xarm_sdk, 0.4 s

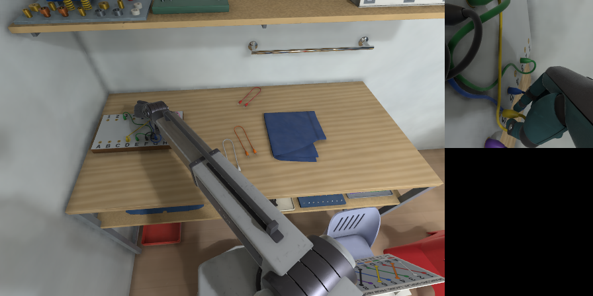R 798 460 888, 69 -11 -71, 17 98 1, 0, tips 15 35 122, 16 63 122, 6 36 87, -9 32 79, -18 32 70. Base. Head -5 53. Camera 28 167 1606, 60 -5 -80, -8 -100 0
arm.set_servo_cartesian([798.3, 460.3, 888.1, 178.9, 44.7, 169.2])
arm.set_gripper_position(0)
arm.move_thumb(15.4, 35.0, 122.1)
arm.move_index(15.9, 62.7, 122.2)
arm.move_middle(6.1, 36.4, 87.0)
arm.move_ring(-8.9, 31.7, 78.5)
arm.move_little(-18.2, 32.1, 70.3)
base.move(0.0, 0.0, 0.0)
head.move(-4.6, 53.2)

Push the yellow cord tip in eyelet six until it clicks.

arm.set_servo_cartesian([798.8, 460.2, 887.7, 178.9, 44.7, 169.2])
arm.move_thumb(14.4, 39.0, 122.1)
arm.move_index(15.2, 65.3, 122.8)
arm.move_middle(6.1, 37.1, 86.8)
arm.move_ring(-9.0, 31.5, 77.7)
arm.move_little(-17.7, 32.6, 70.3)
base.move(0.1, -0.2, 0.0)
